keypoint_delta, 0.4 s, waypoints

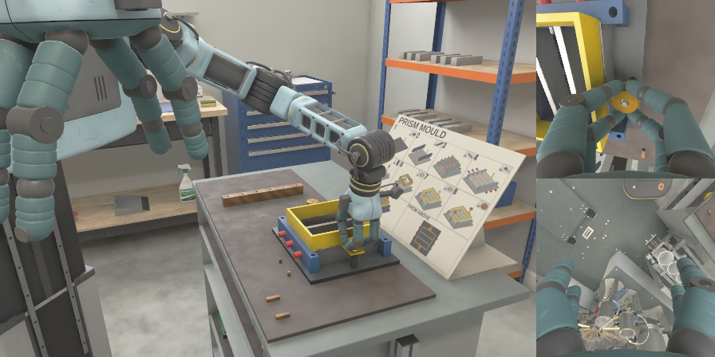R -104 86 246, 0 100 0, 47 0 89, 112, tips 19 -66 131, 19 66 131, -19 66 131, -19 -66 131. L 172 453 768, -6 98 18, 30 19 -93, 1, tips 19 7 129, 19 -10 131, -19 -7 130, -19 9 130. Base. Camera 539, -1 37 93, 100 3 0

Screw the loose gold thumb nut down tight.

R501500501500500499500499499 L501500500492499504507501497t499502501i500503499m500501499r500498499 B500500500
